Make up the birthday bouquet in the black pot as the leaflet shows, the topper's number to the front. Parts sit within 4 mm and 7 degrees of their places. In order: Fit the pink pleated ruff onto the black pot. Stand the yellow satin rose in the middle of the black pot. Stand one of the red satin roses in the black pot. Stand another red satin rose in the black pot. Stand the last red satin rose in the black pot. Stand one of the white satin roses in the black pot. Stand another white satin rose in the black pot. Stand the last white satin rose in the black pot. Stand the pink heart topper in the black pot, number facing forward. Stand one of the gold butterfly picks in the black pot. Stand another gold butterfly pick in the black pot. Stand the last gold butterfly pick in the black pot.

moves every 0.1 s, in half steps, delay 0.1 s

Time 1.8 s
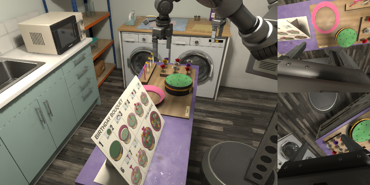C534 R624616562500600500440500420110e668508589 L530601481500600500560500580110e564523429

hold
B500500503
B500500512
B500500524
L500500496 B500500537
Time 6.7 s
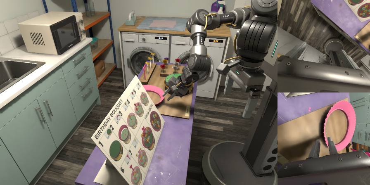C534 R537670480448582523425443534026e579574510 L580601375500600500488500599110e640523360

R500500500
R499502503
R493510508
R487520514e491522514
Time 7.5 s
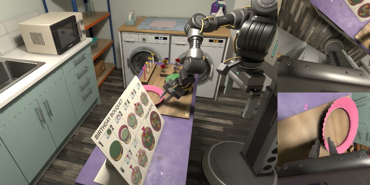C534 R533676483448582523425443534026e577579513 L580601375500600500488500599110e640523360

R491514505e495518507
R496506502
R500500500
R500500500500500500474
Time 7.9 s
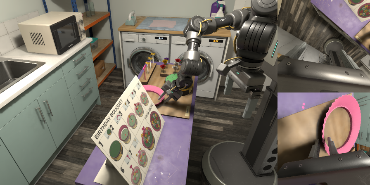C534 R531678484448582523425443534026e576583514 L580601374500600500488500599110e640523360

hold
hold
hold
R501498502
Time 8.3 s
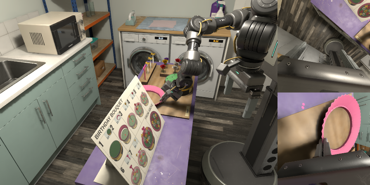C534 R531678484448582523425443534002e576583514 L580601375500600500488500599110e640523360

R501488502
R500472500
R500450500
R503430501
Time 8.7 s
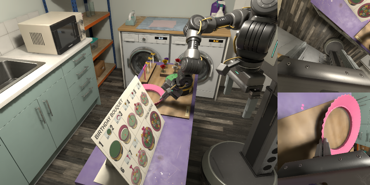C534 R531675484448582523425443534001e576581515 L580601374500600500488500599110e640523360

R506414503
R515408508499502498500
R535418520e507414521
R560436532499500498500e512408519
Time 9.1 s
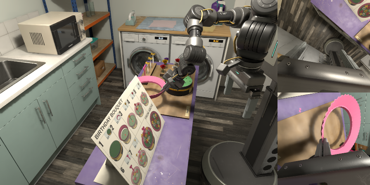C534 R533659485449583523425444534001e575570518 L580601374500600500488500599110e640523360

R581464546501500497500e514418518
R592484551500500496500e510442519
R596498553e514452509
R597502555500500496500e514458504
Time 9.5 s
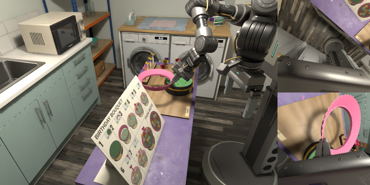C534 R548652493450584522424445534001e577555522 L580601374500600500488500599110e640523360

R597504555500502496500e510470502
R599502554e508478498
R598502553e521470475
R595502552499500498500e528470463
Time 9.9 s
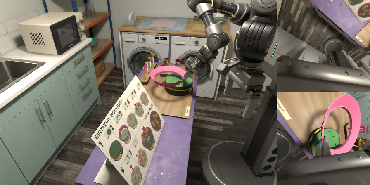C534 R566653504451585522423447535001e580549522 L580601375500600500488500599110e640523360

R581504543
R563506534501500497500
R538514521
R519518510
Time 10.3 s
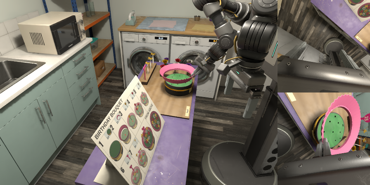C534 R580653511452585521422447535001e584545516 L580601374500600500488500599110e640523360

R506514503
hold
hold
hold
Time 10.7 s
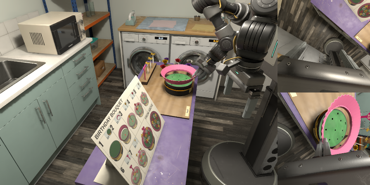C534 R582655512452585522422448535001e584547514 L580601374500600500488500599110e640523360

R501506502499500498500
R500514500496500497500
R500518500
R502518499
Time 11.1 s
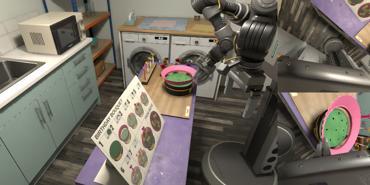C534 R582657512453586521422449535001e583548514 L580601374500600500488500599110e640523360

R504514498
R507510496
R508508498
R506508499
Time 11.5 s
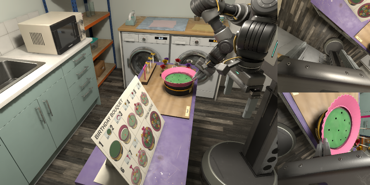C534 R583659512453586520422449536001e582551513 L580601374500600500488500599110e640523360

R506512499501500502500
R505518497501500502500
R504522498502500504500
R500524500503500505500
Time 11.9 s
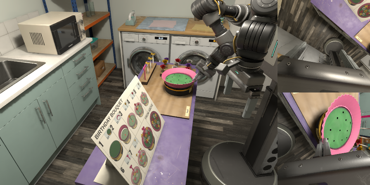C534 R583662512451585521423447535001e583554510 L580601375500600500488500599110e640523360

R500522500503500505500
R498516501503500505500
hold
hold
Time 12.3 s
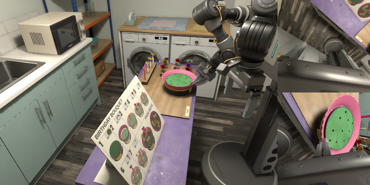C534 R583666512448582523425443534001e584560505 L580601374500600500488500599110e640523360

hold
R502500499500500500517
hold
hold
R501500502
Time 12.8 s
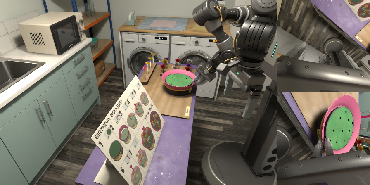C534 R583666512448582523425443534018e584561504 L580601375500600500488500599110e640523360

R501498502
R510486497
R517468493500500500533
R521444498499500498500e521436500
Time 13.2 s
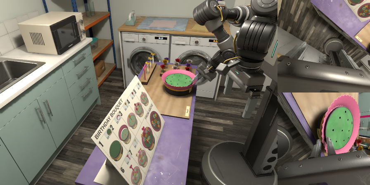C534 R584664511448582523425443534025e585560504 L580601375500600500488500599110e640523360

R515430512499500494500
R488444545498498492500
R458472579496496488500
R438494601495496482500
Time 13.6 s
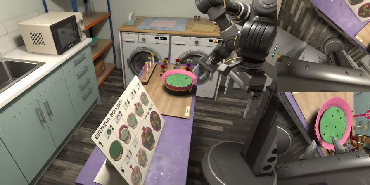C534 R585653515451584522423446534051e586547509 L580601374500600500488500599110e640523360

R436500606495496478500
R438500605495494473500e477494756
R442498600493492470500e506514761
R443498598492492468500e529532749
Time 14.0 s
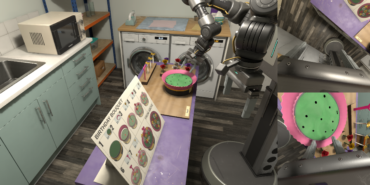C534 R572653535464592518414460532051e576545551 L579601375500600500488500599110e640523360

R444498600493492465500e545538707
R442500600494492467500e550542659
R439498600495492469500e544542619
R441498599497494472500
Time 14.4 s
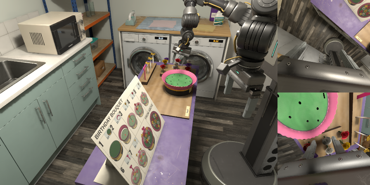C534 R561653554484598512406481529051e583551592 L580601375500600500488500599110e640523360

R440496601499496476500
R441496599499496480500
R442498596500498487500
R454512572500498491500
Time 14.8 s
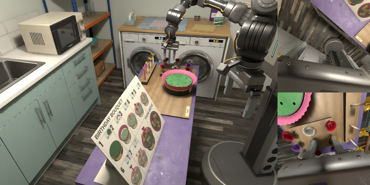C534 R549652573500599510404497527051e588556604 L580601375500600500488500599110e640523360

R472522546
R488520520
hold
hold
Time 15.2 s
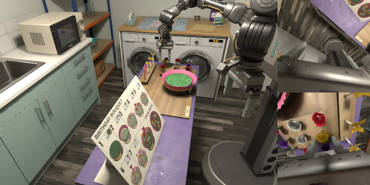C534 R544656581503599510404500526051e588559605 L580601375500600500488500599110e640523360

R502498499500500500500
hold
hold
R500518500
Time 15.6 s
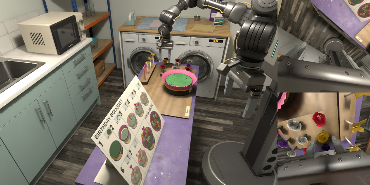C534 R544655581503599510404500526051e588559605 L580601375500600500488500599110e640523360

R500536500
R503548501e493538504
R503546501e493538504
R503532501
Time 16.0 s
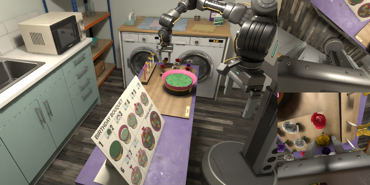C534 R544662581503599510404500526051e587563605 L580601374500600500488500599110e640523360

R500514500
hold
R501498497500498500470
hold
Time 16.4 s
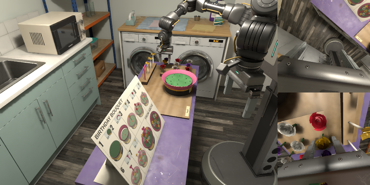C534 R544665581503599510404500526051e586566605 L580601375500600500488500599110e640523360

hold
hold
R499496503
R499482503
